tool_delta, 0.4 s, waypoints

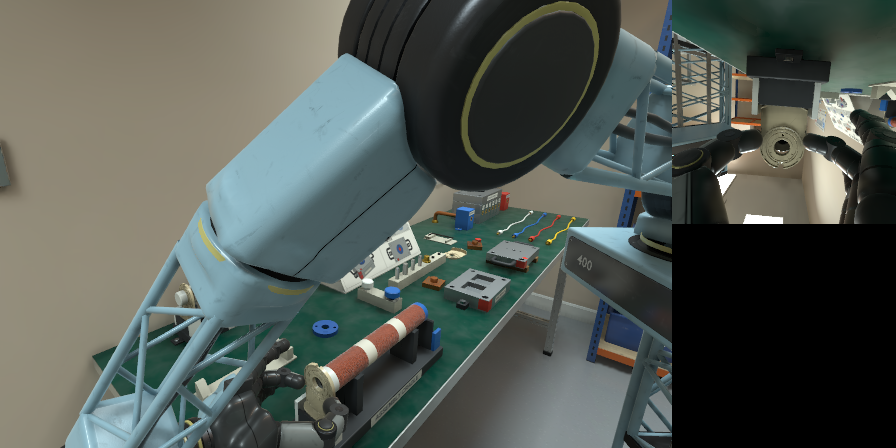R -29 389 441, 69 21 70, -72 3 70, 49, tips 0 -38 160, 30 95 176, 0 34 161, -30 95 176. Base. Camera 482, 0 28 96, 100 0 0

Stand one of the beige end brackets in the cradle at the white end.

R510501503500500500485t500507497i500500500m500489496r500500500 B500500500
